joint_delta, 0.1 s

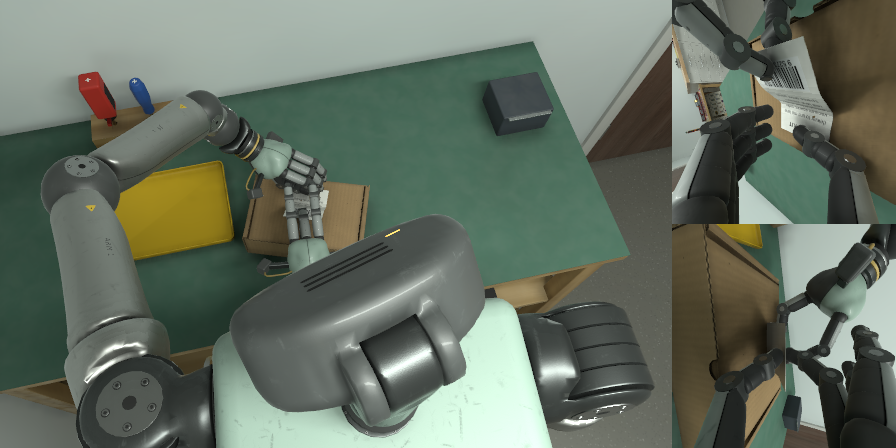R joints -5 0 -64 99 65 -16 -8, 477 50 944, 95 1 -30, 30 -1 95, 0, tips 0 -9 144, 23 81 144, 0 6 147, -23 77 145. L joints 79 23 -112 64 -42 46 28, 551 28 925, -30 -68 -67, 27 62 -74, 23, tips 0 19 144, 23 -21 146, 0 -21 146, -23 -21 146. Torso joints 845. Base. Camera -19 50 2004, 41 -5 -91, -13 -99 0

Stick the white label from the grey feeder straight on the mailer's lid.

R500500501500500499500500t500499500i500500500m500501500r500501500 L496497498495501502499514t500514504i500500500m500500500r500500500 B500500500
